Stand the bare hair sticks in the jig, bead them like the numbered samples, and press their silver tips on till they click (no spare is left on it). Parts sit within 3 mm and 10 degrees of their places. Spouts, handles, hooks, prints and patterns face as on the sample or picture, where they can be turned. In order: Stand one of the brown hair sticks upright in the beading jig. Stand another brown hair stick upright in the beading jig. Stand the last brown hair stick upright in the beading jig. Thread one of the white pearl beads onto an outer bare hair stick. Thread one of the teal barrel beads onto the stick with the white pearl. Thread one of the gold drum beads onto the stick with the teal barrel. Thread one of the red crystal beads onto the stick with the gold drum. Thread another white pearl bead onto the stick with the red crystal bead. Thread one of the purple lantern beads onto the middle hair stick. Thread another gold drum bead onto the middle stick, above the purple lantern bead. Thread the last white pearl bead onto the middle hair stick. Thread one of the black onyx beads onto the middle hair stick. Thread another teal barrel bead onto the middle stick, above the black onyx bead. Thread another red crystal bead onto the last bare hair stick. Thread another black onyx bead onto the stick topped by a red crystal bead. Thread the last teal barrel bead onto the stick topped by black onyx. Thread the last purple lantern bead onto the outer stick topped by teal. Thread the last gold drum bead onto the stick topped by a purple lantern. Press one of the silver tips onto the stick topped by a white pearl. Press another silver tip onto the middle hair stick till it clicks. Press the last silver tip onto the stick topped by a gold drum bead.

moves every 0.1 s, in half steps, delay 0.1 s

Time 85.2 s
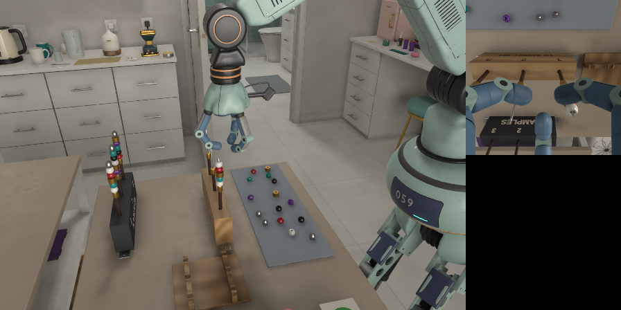C529 R499591423500600500467500405027t500479632i518510632m482511632e578494435

R546540580
R532566559
R522590540
R511612519
R503622505501502498500
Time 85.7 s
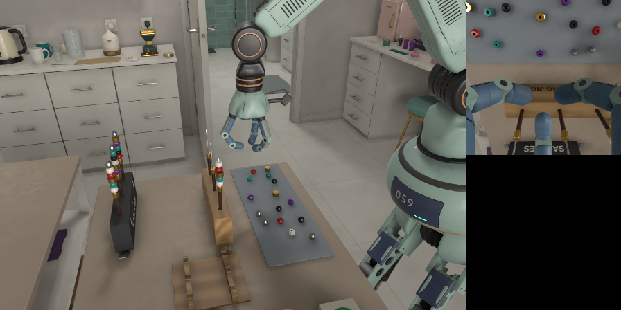C529 R511605443500600499467500405027t500479632i518510632m482511632e581491442

R502616501
R500602500
R500574500
R500542500
R500520500
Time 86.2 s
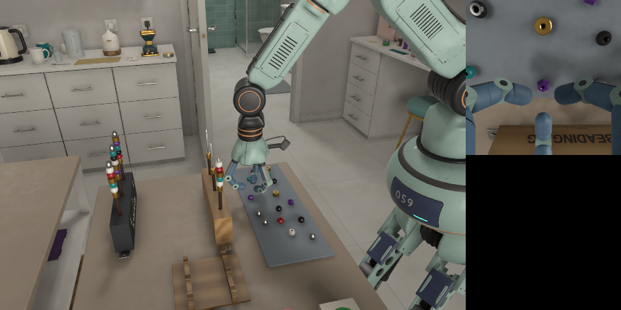C529 R511634444501600500467501406027t500479632i519510632m482511632e566504441

hold
hold
hold
R500510500
R500522500499500502500
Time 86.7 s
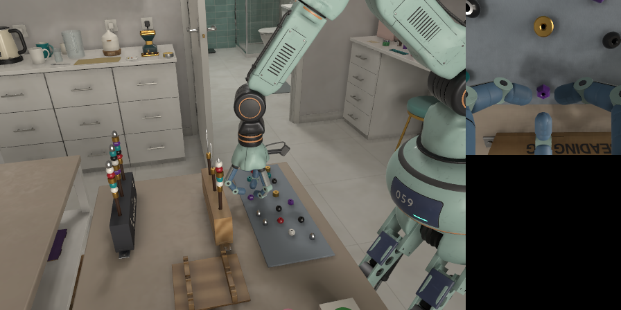C529 R511637444501600500467500406027t500479632i519510632m482511632e564505441

R500526500
R500520500
R500512500
R500506500
R500504500
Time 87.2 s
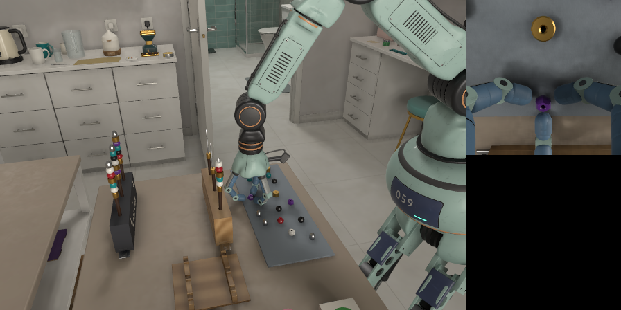C529 R511642444500600500467500406027t500479632i518510632m482511632e562508441

hold
Rt500500501i500501501
hold
Rt500505501i496498501m504498501
hold
Ri496498500m504498500
Rt500504500i495498500m504497500
Rt500504500i495498500m504497500
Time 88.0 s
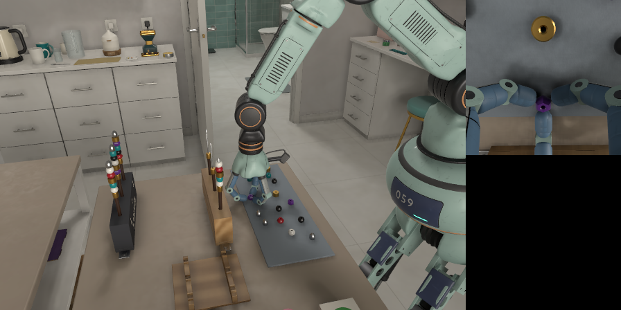C529 R511642444500600500467500406018t500484633i515508633m485509633e562508441

Ri496498500m504497500
Rt500499500i499499500m501500500
Rt500501498i497498497m504498497
Rt500504497i494496495m507497495
Rt500506496i492496494m508496494
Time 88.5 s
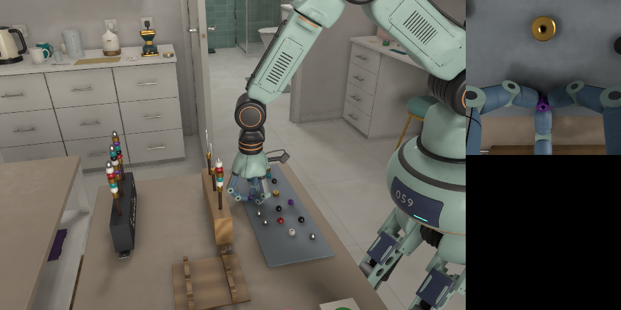C529 R511642444500600500467500406012t500486632i512507633m488507633e562508441

R500500500t500505497i493496495m507496495
R500490500
R498474499
R495452496
R492428494
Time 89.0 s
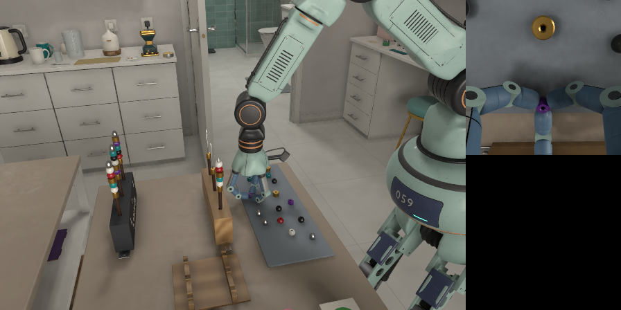C529 R511640444500600500467500406010t500487631i511506631m489506631e563507441

R486404489
R480386487
R477376484501498498500
R474372482
R466382478
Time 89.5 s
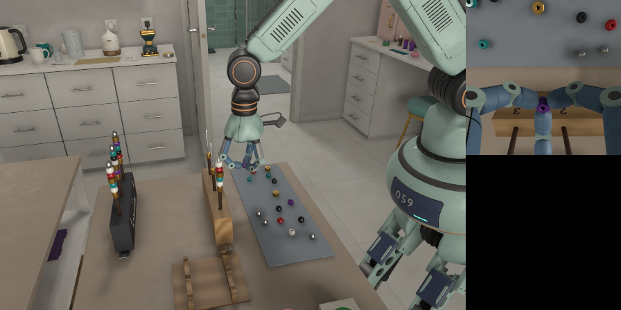C529 R506612441500600500467500406010t500487631i511506631m489506631e575495441

R456396472
R445424464
R440458460
R448484466
R462500477
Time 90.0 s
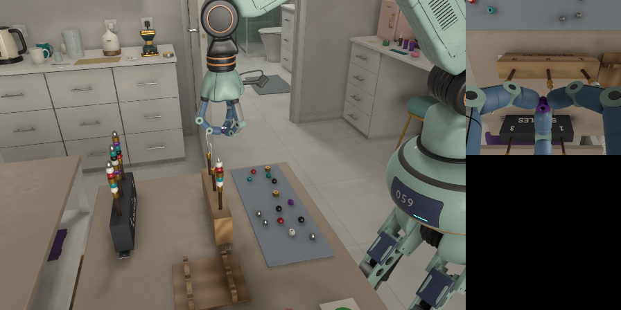C529 R494588432501600500468501405010t500487631i511506631m489506631e575496439

R482504488
hold
hold
R500500500
hold
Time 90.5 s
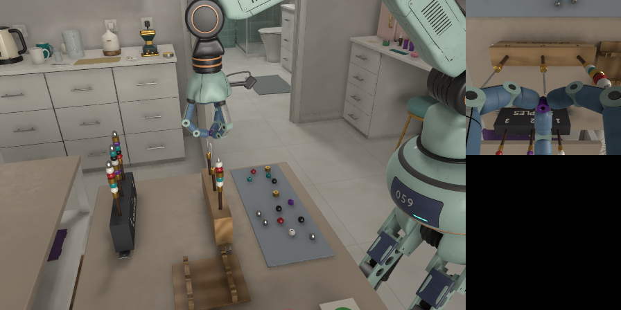C529 R489588429501600500468500405010t500487631i511506631m489506631e571499437

R497502498
R494506495
R492510497
R496510499
R500510500
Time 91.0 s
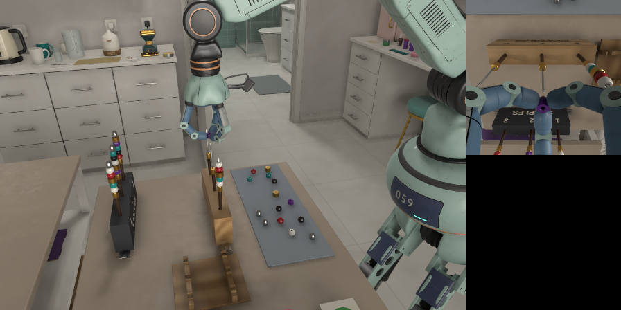C529 R487589428501600500468500405010t500487631i511506631m489506631e570500437

R502512501
R500512500
R500512500
R500512500
R500510500
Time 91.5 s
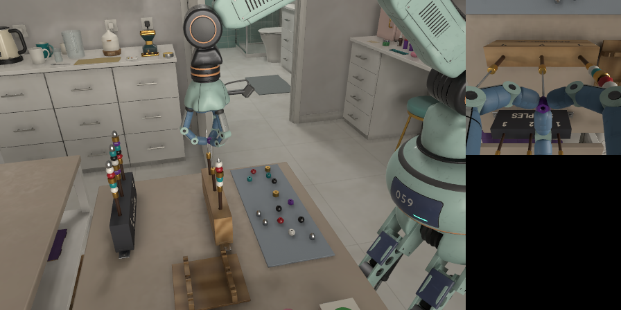C529 R488592428501600500468500405010t500487631i511506631m489506631e569501437

R500506500
hold
hold
R505516504
R508534506
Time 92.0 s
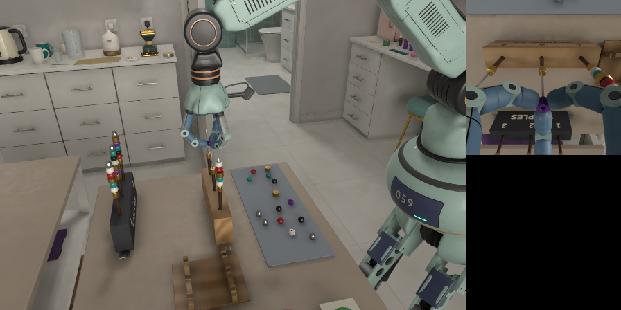C529 R488594429501600500468500405010t500487631i511506631m489506631e569502437

R506552505
R503564502
R500552500
R498532499
R500514500
